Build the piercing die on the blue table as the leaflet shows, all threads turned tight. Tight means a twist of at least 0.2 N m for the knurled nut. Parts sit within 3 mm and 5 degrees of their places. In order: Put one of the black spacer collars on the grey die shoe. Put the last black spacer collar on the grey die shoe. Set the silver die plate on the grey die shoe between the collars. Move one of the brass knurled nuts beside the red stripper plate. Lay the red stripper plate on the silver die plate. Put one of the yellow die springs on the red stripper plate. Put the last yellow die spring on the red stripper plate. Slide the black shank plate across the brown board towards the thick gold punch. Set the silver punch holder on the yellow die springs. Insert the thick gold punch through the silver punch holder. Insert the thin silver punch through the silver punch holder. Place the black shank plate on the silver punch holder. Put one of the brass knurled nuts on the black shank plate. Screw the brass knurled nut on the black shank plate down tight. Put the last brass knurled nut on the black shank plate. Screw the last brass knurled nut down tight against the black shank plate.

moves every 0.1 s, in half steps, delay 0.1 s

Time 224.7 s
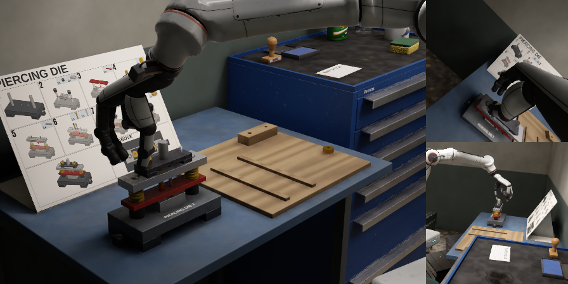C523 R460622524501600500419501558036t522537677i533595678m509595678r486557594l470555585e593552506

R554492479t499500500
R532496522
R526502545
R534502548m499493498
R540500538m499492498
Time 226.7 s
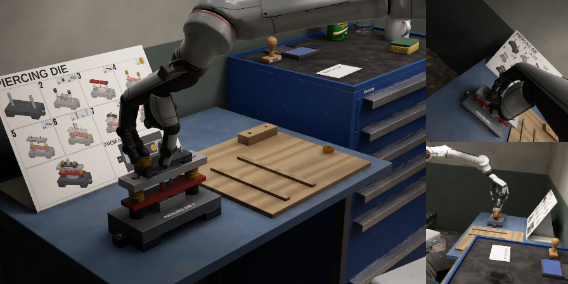C523 R472621527500600500418500558039t522538677i535601679m509595678r486557594l470555585e605548505

R485500537i498490498m500500501
R436500533i499491498m500502501
R441502499i500497500
R472502463i500501500
R473498453
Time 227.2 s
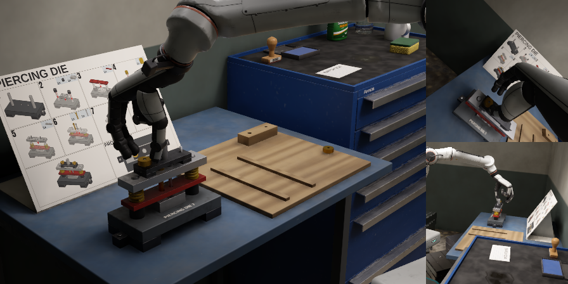C523 R465621532502600500418502558037t514536676i534593678m509595678r486557594l470555585e597550507

R463500456t512502501
R502502452t512508500
R552500448t504505500
R558492481t499501500
R533496524t497499500
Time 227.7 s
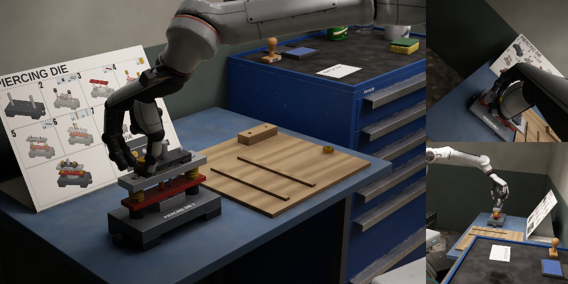C523 R467621519500600500418500558035t524539677i533595678m509596678r486557594l470555585e598550504

R526500545
R536500551m499493498
R541498540m499491498
R535500533499500498500i499496500
R505502531499486498500i498490499m500501500
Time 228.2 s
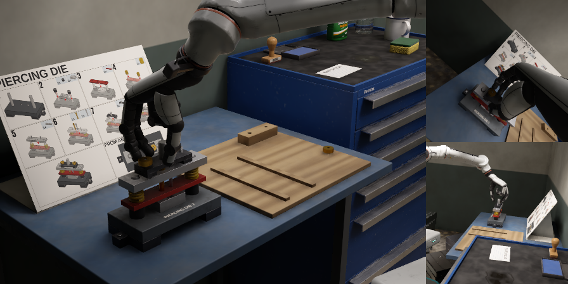C523 R474621529500600500418500557039t521538677i535603679m509593678r486557594l470555585e606547506

R467502519501472497500i498490499
R461500491502466499500i499493499
R473498465500466500500i500500499
R490496472499480503500i501502500
R497498490i501503500
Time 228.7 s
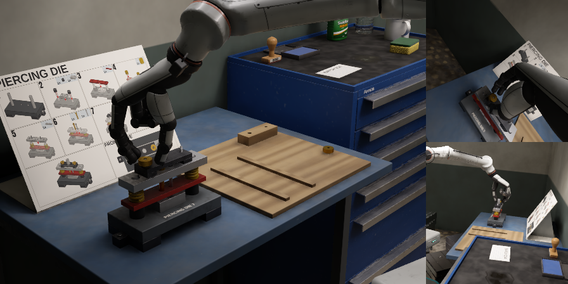C523 R468621528502600500407501536034t521538677i533592678m509595678r486557594l470555585e602548508

hold
hold
R504500500500484500500t500504499i500498500m500497500
R504500500499468498500t500506499i500497500m500495500
R504500503498464501500t500506500i500496500
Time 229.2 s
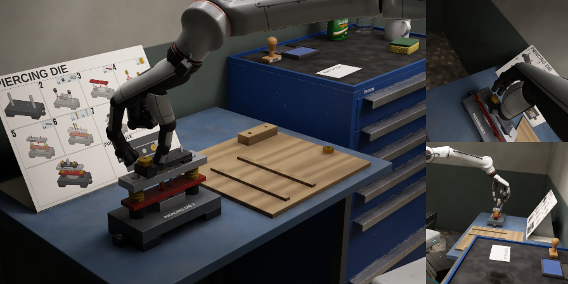C523 R468621527501600501403501526032t521540677i534594678m509594678r486557594l470555585e603548508

R501500502498464501500i500496500m500495500
R501500502498472501500t500503500i500496500m500495500
R500500500498480501500t500504500i500496500m500495500
R503500501498490501500t499500500i500496500m500495500
Ri500496500m500495500
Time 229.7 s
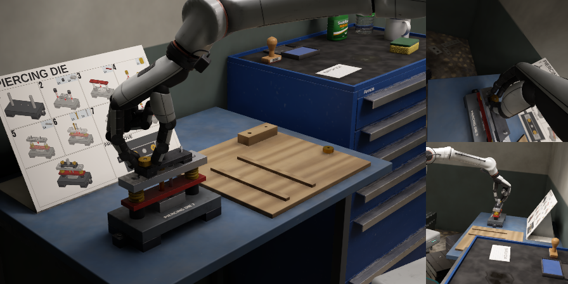C523 R467622527501600500400501500021t522545677i534587678m509586678r486557594l470555585e601549510

R503500501500500500500i500496501m500500499
R503502501500502500500i500496501m500501500
R503500501500518500500t500501500i500495500
R502500499500536500500i500493499
R504500498501546502500t501507499i499496499m500497499
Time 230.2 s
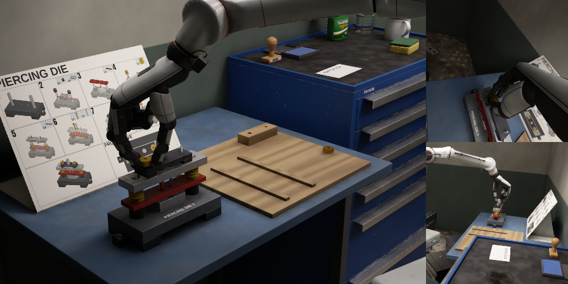C523 R467622527501600500400501509019t521543677i534581679m509586678r486557594l470555585e601549510

R504500500503552501500t502520494i498492497m499492497r500500497l501501497
R504500500502556499500t503531489i497487495m499486494r500500496l501501496
R502500499502564499500t505533488i496484494m499484493r500500496
R501500502504570498500t507532488i496484493m499483492r500500496l501501496
R503500501504568498500t510532488i496485494r500500496
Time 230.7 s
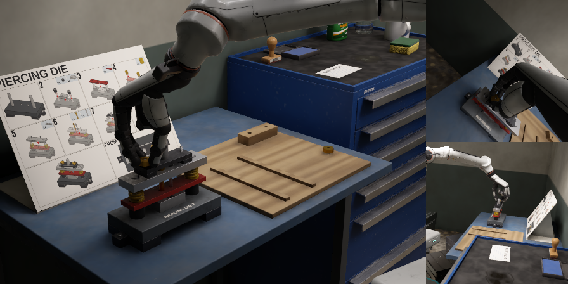C523 R467622527500600499416501554012t517548676i534578678m508585678r486557590l470556581e601549506

R504498503502562499500m499482492r500501496l501501497
R505498504501540497500t513532488m500481492r500501496l500501497
hold
R509500504501504497500t506530489i497489496m499479491r499501496l500501497
hold
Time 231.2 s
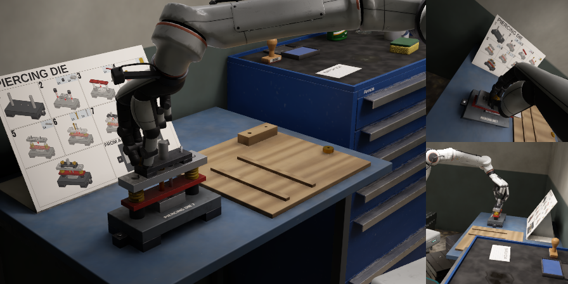C523 R467622526500600500446500584010t522550676i534575677m509587678r486558584l470558576e593552503

Rr499501497l500501497
R507500505
Rt504529489r500502498
hold
R507500505500504500500
R507500505500520500500
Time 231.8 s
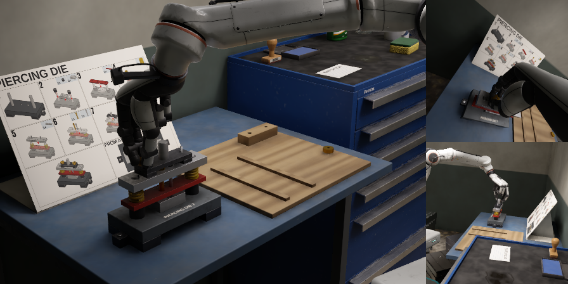C523 R467622526500600501446500584010t522550676i534575677m508587678r486560580l469559572e593552503

R509500504499538498500
R509500504499532498500i497490495m499478490r500501499
hold
hold
hold
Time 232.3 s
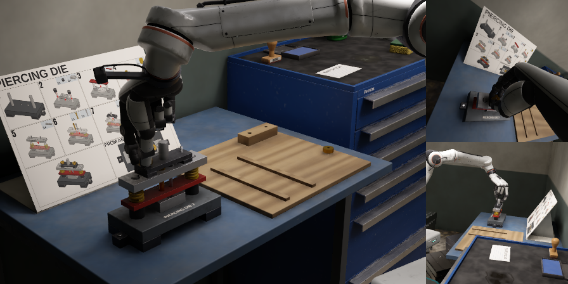C523 R467622526500600500463500593010t520550676i534574677m508587678r486561579l469559572e588554502

hold
R503498501500500500500
Ri497491496m500477489
hold
hold
R502498499500500500500
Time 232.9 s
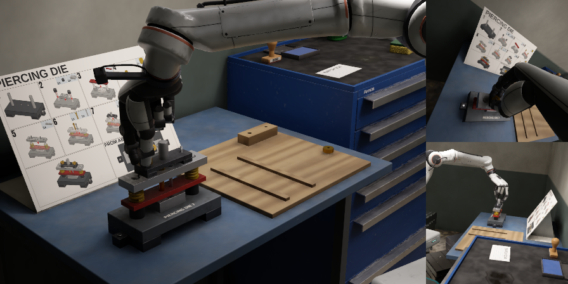C523 R466622526500600501462499592009t520550676i533574676m508587679r486561579l469559572e588555502

hold
Ri498493498
R503498501
Rt505522492i498495498m499482492
Rt502508498i499498499m500494498
Rt500499500i500500499m500501500
Rt500499500i500501500
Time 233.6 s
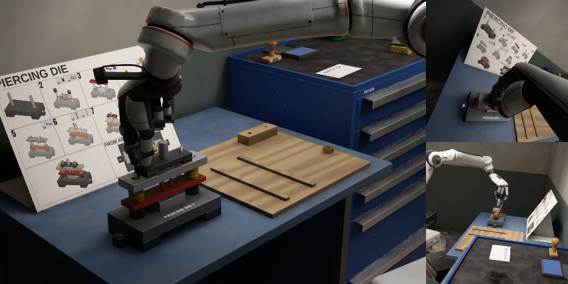C523 R466622526500600501461499592010t520549676i533574677m508588679r486561579l469559572e587555502

Rt500499500i500502500m500501500
Rt500498500i500503500m500502500
Rt501495500i500509500m500505500r500499502l500499502
Rt501493500i501515500m500507499l499499502
Rt501495500i501518501r500497509l500497507
Ri500510501m501503499r500498506l501499504
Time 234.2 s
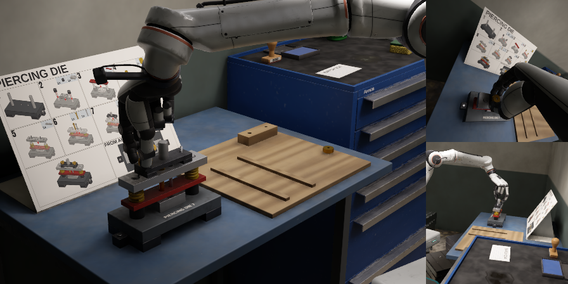C523 R466622526500600501462499592024t520543676i533584676m508594678r486560581l468559574e587555502

Ri500502501m501498500l502498507
Rm500496500r500500503l501499506
Rm500496500
Rr500500503
Rr500500503l501500501
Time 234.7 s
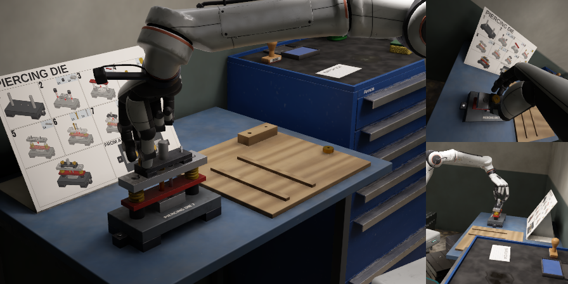C523 R466622526500600501462499592031t521541676i534593678m509593678r486558589l469556583e587555502

R503494501t501499500i500501500m500501500r500500503l501500501
R508476503499502498500r500500503
R513452507499504498500
R524432519
R539428532500498500500
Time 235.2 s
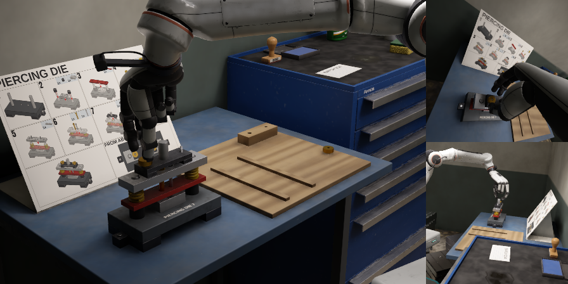C523 R468615527501600500464500593032t522540676i534593678m509594678r486558593l470556585e588555502

R558456546500494500500
R573492561500492500500
R578514568500490500500
R580520567500488500500
R579524565500486500500
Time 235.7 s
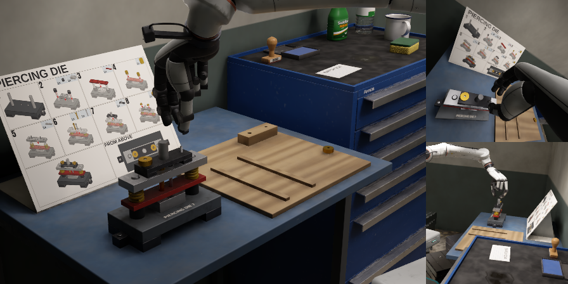C523 R485609543500600500457500590032t522540676i534593678m509594678r486558593l470556585e605547506

R580524567500486500500
R581524568500488500500
R579524565502488499500
R579524565502488499500
R580524567500488500500
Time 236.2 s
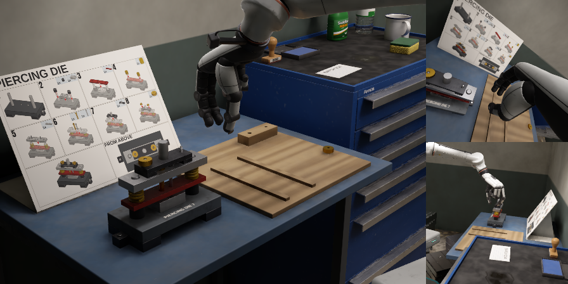C523 R506617561500600500445500583032t522540676i534593678m509594678r486558593l470556585e625544505

R578524568500488500500
R578524568502488499500
R578524568502486499500
R580524567500486500500
R580524567500488500500
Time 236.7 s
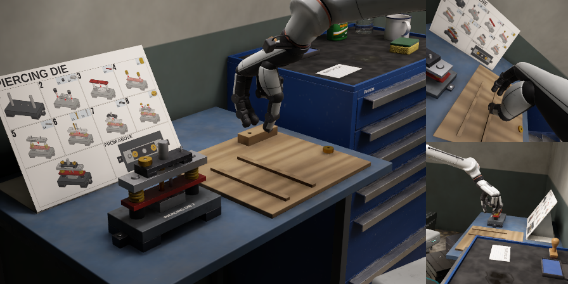C523 R527624580500600499434501575032t522540676i534593678m509594678r486558594l470556585e636544500

R577524566502488499500
R577526566502486499500
R577526566502486499500
R579526565502488499500
R580526567502488499500
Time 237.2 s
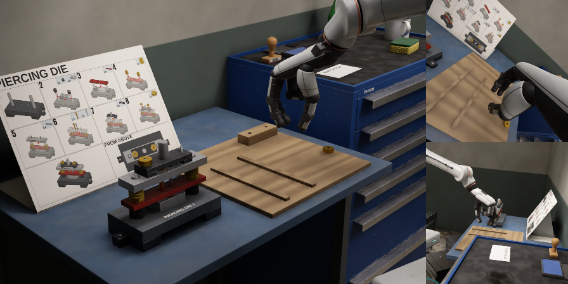C523 R548631599500600499425500566032t522540676i534593678m509594678r486558594l470556585e634544498

R577526566500488500500
R574528565500488500500
R570540561502490499500
R560552550502494499500
R537556528501496497500
